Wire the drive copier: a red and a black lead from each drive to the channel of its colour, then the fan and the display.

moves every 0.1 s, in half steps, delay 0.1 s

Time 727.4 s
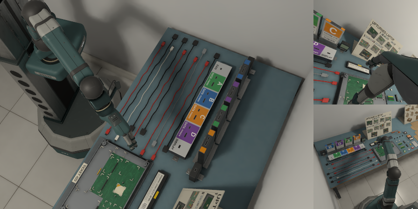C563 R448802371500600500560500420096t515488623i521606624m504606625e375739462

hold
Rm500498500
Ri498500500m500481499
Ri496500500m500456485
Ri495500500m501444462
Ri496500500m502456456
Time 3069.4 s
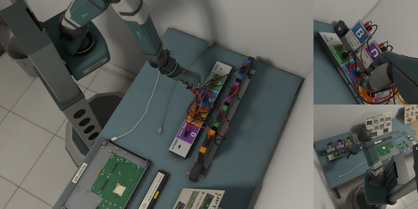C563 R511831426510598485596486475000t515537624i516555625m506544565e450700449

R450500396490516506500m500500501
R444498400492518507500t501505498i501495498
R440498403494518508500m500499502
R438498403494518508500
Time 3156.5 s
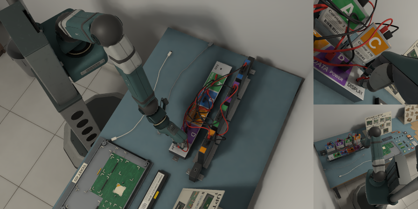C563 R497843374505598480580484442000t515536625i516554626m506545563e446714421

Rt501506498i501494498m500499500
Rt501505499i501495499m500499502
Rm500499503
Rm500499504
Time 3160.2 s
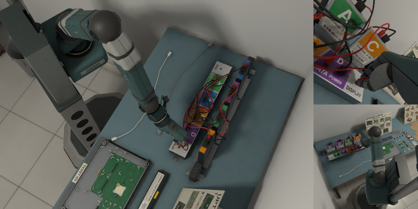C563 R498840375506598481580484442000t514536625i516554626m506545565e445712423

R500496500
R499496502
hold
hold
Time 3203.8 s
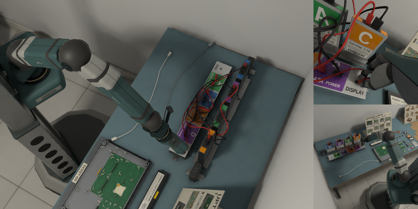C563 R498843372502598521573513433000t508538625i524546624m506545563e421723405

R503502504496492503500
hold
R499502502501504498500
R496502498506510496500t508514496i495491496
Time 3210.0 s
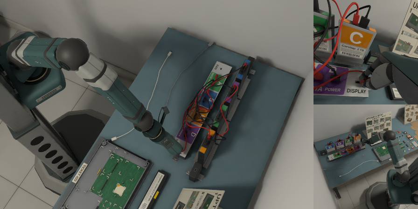C563 R496843372521595524560507421000t504540624i520547624m506545563e419721405

R496504498506512496500
R497504496506510496500
R498502499503504499500
R502502501499496502500
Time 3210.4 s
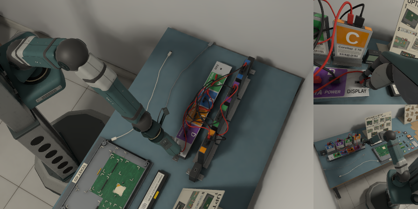C563 R496843372525593526556509417000t504540624i520547624m506545563e419721404

R502502501496494503500
hold
hold
R500500500
R500498500
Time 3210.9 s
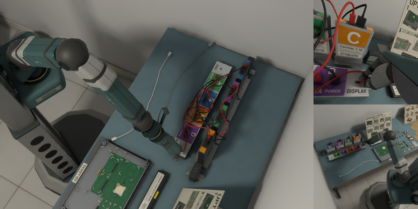C563 R496843372523594525558508419000t504540624i520547624m506545563e419721404

R500496500t512514497i500490496
R500494500t512510498i499494497
Rt512509499i499495498m500499501
Rm500499502
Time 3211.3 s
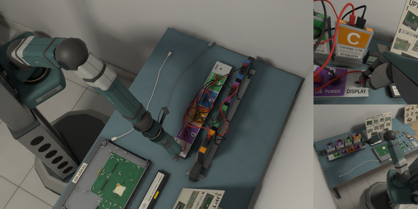C563 R496842372523594525558508419000t503539624i519547624m506545563e419720404

hold
Rm500500502
R502500501499498502500
R504500500501496507500
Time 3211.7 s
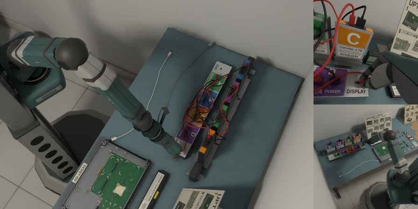C563 R496842372522594525558508419000t504538625i518548625m506545565e419720404

R510498498503494512500
R510498498503492517500
R507500499503492517500
hold
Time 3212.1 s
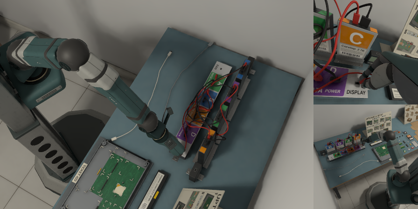C563 R497842371511595528561516422000t504538625i518548625m506545565e420722404

R503500499501498503500
R500500500
hold
hold
R500498500
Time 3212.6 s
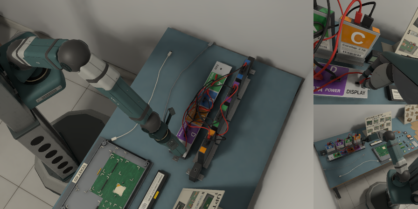C563 R498842371509595529561517423000t504538625i518548625m506545565e420722404

R500496500
hold
hold
R500502500
hold
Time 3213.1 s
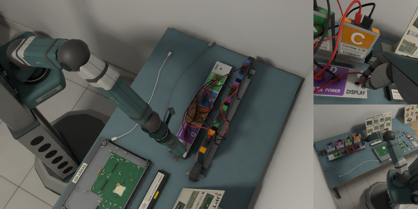C563 R498842371509595529561517423000t504538625i518548625m506545565e420722404

hold
hold
R498502499
hold
R498504499
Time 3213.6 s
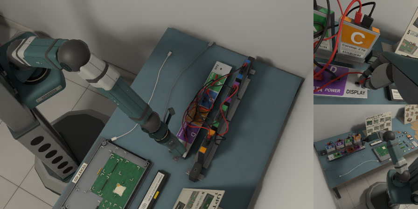C563 R497842371509595529561517423000t504538625i518548625m506545565e420722404

R500504500
hold
R500502500500500500500
hold
hold
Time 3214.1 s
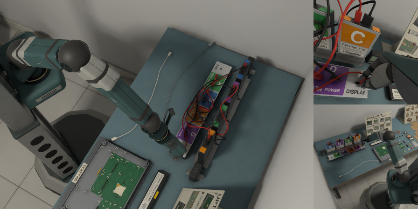C563 R497843371509595529561517423000t504538625i518548625m506545565e420723404

R500504500t511513497i500492497
R500506500t511514497i500491496m500500499
R499506502t511516496i501490496
Rt512517496i502489496m500500498
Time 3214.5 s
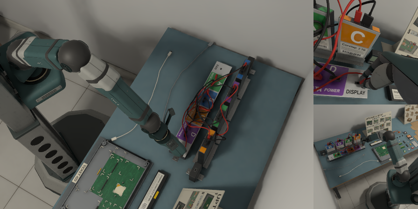C563 R498843371509595528561517423000t504537625i517548624m506545564e420723404

Rt512518495i502488495
hold
hold
R502504501497496501500
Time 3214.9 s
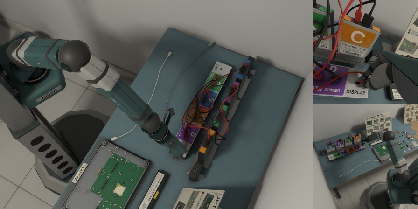C563 R497843371509595529561517423000t504537624i518546624m506545563e420723404

R502504501496492503500
R501504503496492503500
R501504503497494501500
R499504502501502498500
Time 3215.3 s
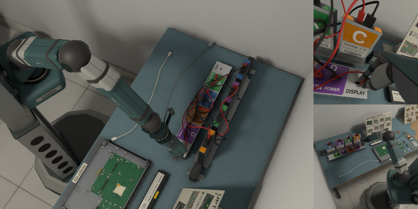C563 R498843371507596527565516425000t503538624i518546624m506545563e421723404

R496504500505510498500
R495504497508514497500
R497504496506514496500
R498504499503504499500
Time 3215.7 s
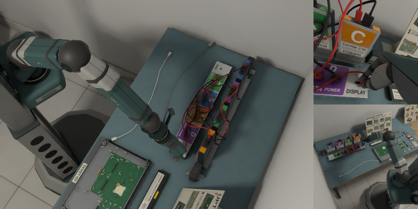C563 R497843371511595529560517422000t503538624i518546624m506545563e420723404

R501504503499496502500
R501504503496494503500
hold
R500504500499498502500
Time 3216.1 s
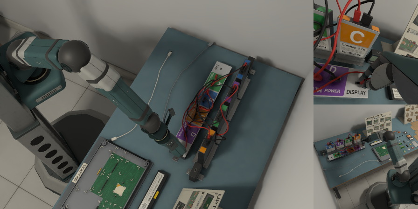C563 R497843371510595529561517423000t502538624i518546624m506545563e420723404

hold
hold
R499500502
R499498502
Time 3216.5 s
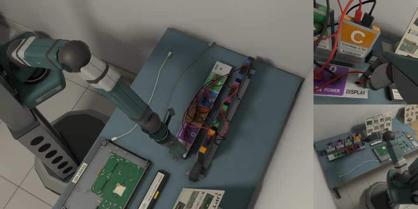C563 R497843371509595529561517423000t502538624i518546624m506545563e420723404

R500496500t513515497i501491496
R500494500t513512498i501495498
R500494500t513510499i501496499m500500501
Rm500500502
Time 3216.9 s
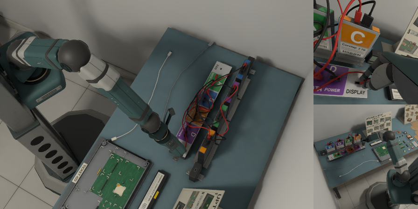C563 R497842371509595529561517423000t502538624i518546624m506545563e420722404

hold
Rm500500502
hold
hold
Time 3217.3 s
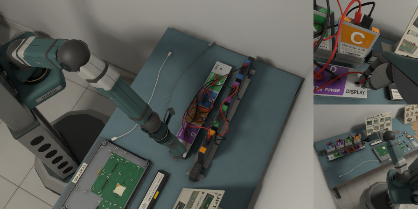C563 R497842371509595529561517423000t504538624i518548625m506545565e420722404

R498500504498496499500
R496500505497494501500
R498500504496494503500
R501500503497494501500
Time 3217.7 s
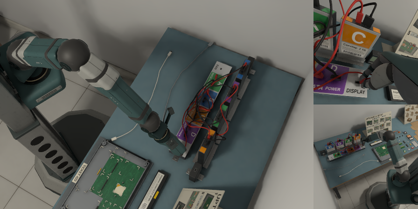C563 R497842372508596528563517424000t505538625i518549625m506545565e420722405

R502500501497496501500
hold
hold
R499500502500500500500
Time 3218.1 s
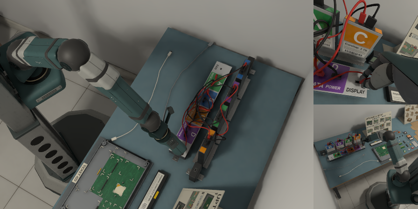C563 R497842372507596527565516426000t505538625i518549625m506545565e420722405

hold
R500498500
hold
R500498500
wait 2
R498502499
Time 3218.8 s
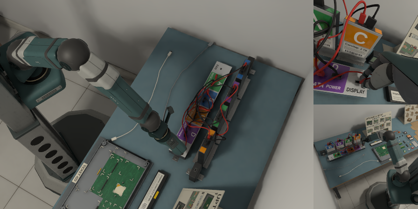C563 R497842372507596527565516426000t505538625i518549625m506545565e420722405

hold
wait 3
R500502500
R502504501
R502504501
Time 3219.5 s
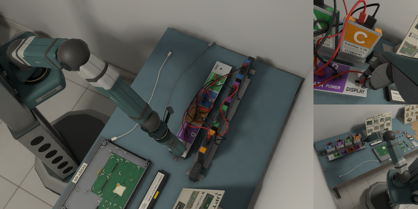C563 R497842372507596527565516426000t505538625i518549625m506545565e420722405

R500502500
hold
hold
hold
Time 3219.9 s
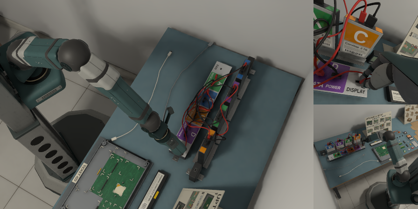C563 R497842372507596527565516426000t505538625i518549625m506545565e420722404

R500504500
R500506500
Rt511512498i501492497m500499501
Rt511513497i501491496
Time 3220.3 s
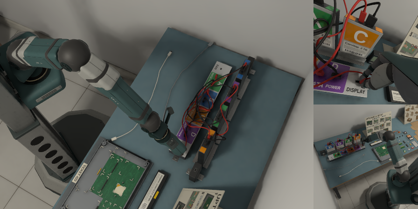C563 R497843372507596526565516426000t505537625i518548625m506545565e420722404

Rt511515497i501490496m500500499
Rt511516496i501489495
Rt511518496i501488495m500501498
R502504501497496501500t511518495i501487494
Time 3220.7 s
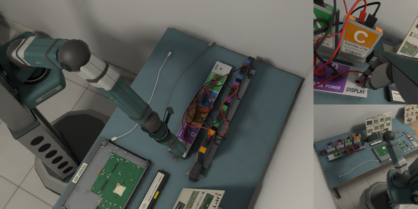C563 R497843372507596526565516426000t505537625i518548625m506545564e420722404

R504504502496492503500
R503504504496492503500
R501504503497494501500
R497502501501502498500
